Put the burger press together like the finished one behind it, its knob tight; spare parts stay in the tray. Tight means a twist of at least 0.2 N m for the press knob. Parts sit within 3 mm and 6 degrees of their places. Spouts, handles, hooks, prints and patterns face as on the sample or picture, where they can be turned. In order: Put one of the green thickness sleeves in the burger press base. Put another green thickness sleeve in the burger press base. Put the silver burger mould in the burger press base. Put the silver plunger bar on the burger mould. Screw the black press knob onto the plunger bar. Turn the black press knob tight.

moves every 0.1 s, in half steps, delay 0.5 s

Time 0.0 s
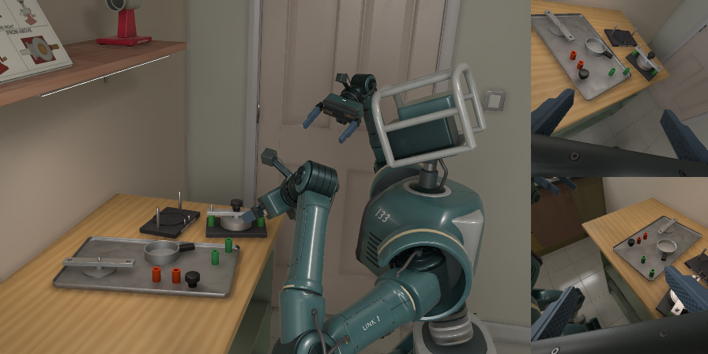C519 R542596624443554438421485559110e603634667 L504608519463554576578473557110e520633426

hold
R500496500 L500496500
R500484500e500484500 L500484500e500484500
R500468500e500468500 L500468500e502468499
R500456500e500456500 L500456500e500456500
R500448500e501446502 L500446500e495450504
R500454500e501452502 L500454500e496456505
R500460500e500460500 L500462500e500462500
R500460500e500460500 L500460500e500460500
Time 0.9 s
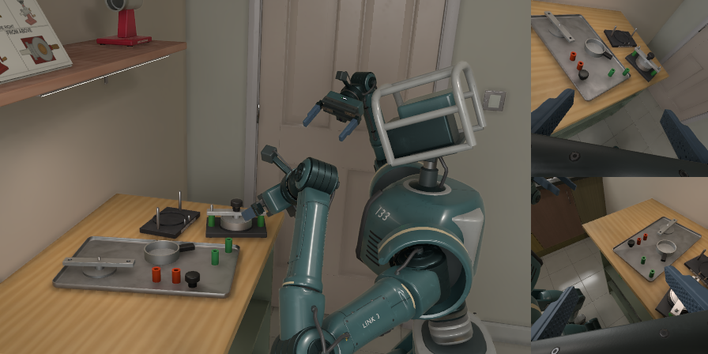C519 R542593624443554438421485559110e603633668 L504606519463554576578473557110e520632426

R500462500e500462500 L500462500e500462500
R500464500e500464500 L500464500e500464500
R500466500e500466500 L500466500e502464499
R500464500e500464500 L500464500e500464500
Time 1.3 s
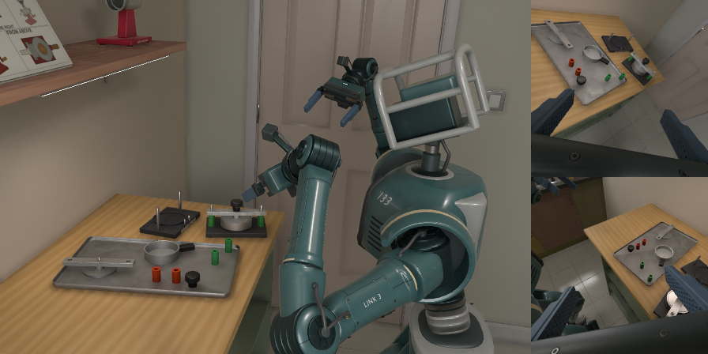C519 R542583624443554438421485559110e603622668 L505596519463554576578473557110e519622427

R500466500e500466500 L500466500e500466500
R500474500e497476500 L500474500e503472498
R500488500e496490498 L500488500e506484495
hold
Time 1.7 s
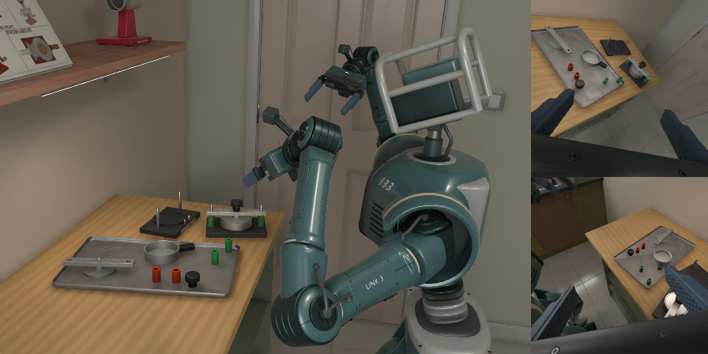C519 R542575624443554438421485559110e603614668 L504588519463554576578473557110e519614427

hold
hold
hold
B500499501
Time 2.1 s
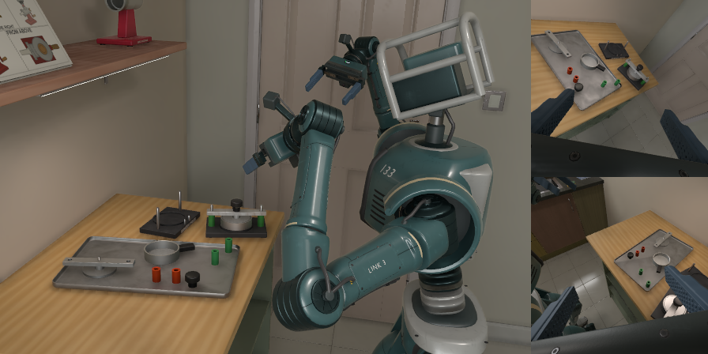C519 R542569624443554438421485559110e603608668 L505581519463554576578473557110e519607427

B502496509
B506489524
B511480540
B514474553
B516470561
